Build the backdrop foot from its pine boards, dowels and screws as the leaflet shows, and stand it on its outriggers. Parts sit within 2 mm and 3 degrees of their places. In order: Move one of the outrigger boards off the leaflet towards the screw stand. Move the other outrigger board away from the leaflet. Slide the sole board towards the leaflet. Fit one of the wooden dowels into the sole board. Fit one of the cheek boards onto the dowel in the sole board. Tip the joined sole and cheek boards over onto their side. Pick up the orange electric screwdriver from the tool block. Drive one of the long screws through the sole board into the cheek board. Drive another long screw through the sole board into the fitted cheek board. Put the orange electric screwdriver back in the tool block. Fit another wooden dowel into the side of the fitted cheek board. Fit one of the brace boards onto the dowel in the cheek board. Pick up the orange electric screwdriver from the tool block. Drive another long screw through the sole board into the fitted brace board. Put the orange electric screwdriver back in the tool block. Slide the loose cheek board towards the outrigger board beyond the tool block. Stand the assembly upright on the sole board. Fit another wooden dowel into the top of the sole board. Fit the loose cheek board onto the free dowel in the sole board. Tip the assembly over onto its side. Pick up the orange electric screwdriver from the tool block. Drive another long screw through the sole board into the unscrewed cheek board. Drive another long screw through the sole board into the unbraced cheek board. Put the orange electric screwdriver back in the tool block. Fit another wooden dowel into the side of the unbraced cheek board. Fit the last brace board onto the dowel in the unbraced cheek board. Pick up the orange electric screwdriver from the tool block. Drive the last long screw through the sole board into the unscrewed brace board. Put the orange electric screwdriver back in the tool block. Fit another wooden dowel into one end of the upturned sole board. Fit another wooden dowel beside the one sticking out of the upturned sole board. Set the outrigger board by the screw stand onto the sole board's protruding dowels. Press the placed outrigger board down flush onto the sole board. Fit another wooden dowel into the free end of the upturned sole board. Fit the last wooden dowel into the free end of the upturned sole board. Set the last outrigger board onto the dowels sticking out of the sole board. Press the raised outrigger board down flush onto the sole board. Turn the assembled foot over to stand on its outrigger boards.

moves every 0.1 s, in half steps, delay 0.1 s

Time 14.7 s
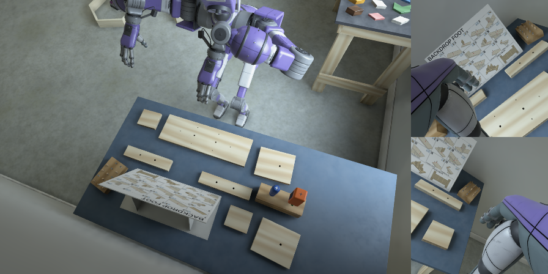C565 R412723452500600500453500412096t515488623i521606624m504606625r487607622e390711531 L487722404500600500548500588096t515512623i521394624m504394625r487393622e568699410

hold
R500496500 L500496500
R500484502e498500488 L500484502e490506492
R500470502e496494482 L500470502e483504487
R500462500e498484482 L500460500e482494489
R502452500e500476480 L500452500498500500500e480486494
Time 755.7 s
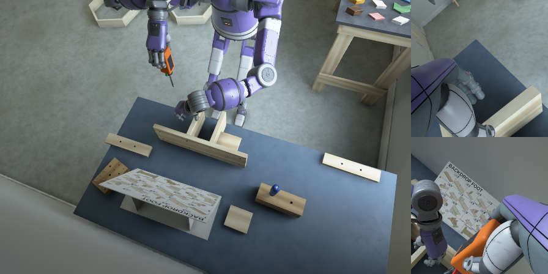C565 R453687412500600497477497403034t519522624i516571625m504570625r488570621e403669481 L465759394513599496586486451043t515482624i521424626m504424625r487423622e541723415

L500498500
hold
hold
L501496498t500495500i500506500m500505500r500505500
L505492497
L519492493502496504500t500495500i500506500m500505500r500505500
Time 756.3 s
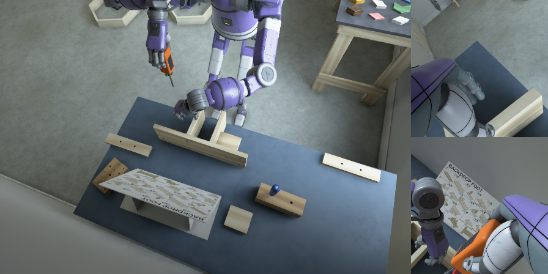C565 R452687412500600497477497403034t519522624i516571625m504570625r488570621e403669481 L465757394514599496586486451036t515479624i521428626m504427625r487427622e541722414

L532496488502494507500t500495499i499504499m500501500r500503500
L541502483502492510500t501481495i499512497m500505498
L547506482502490513500t500497500i500502500m500501500
L547510482502490513500t501488497i500506498m500505499
L545508481504490511500t499509502i500493501m500499501
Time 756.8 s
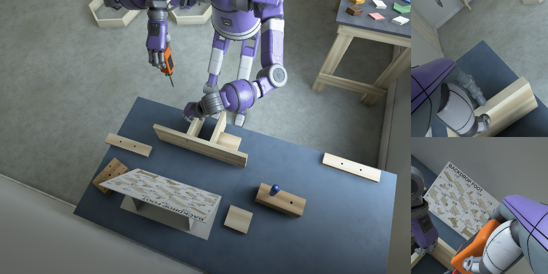C565 R453687412500600497477497403034t519522624i516571625m504570625r488570621e403669481 L476758390504600499591496458019t516468623i521436624m504432625r487430622e554727415

L536506486503492508500
L521504491502496504500
L511504496500498503500
hold
hold
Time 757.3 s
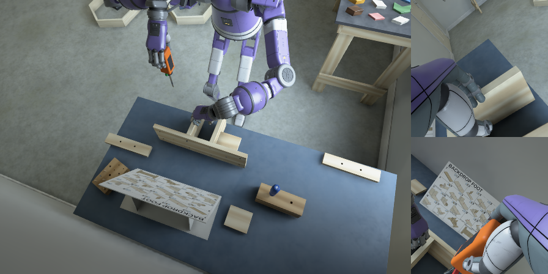C565 R452687412500600497477497403034t519522624i516571625m504570625r488570621e403669481 L481759387499600500592501462029t515475624i521431625m504431625r487430622e560729417

hold
L497502500
L499506502
L500514500
L500520500
L500522500
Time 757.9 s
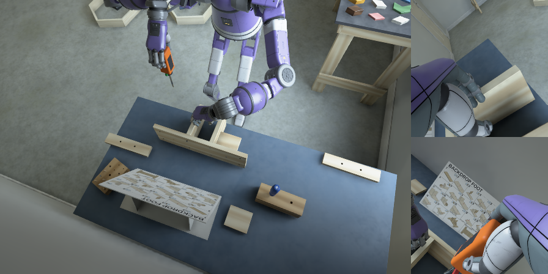C565 R453687412500600497477497403034t519522624i516571625m504570625r488570621e403669481 L481761387499600500592501462029t515475624i521431625m504431625r487430622e560730417

L500522500
L500522500
L500522500
L502522501
L502520501
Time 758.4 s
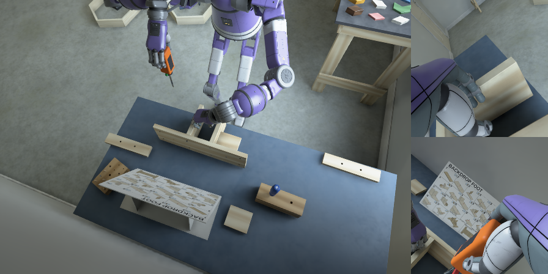C565 R453687412500600497477497403034t519522624i516571625m504570625r488570621e403669481 L481766387499600500592501462029t515475624i521431625m504431625r487430622e560732418

L500514500
L499510502
L499506502
Lm499497501
hold
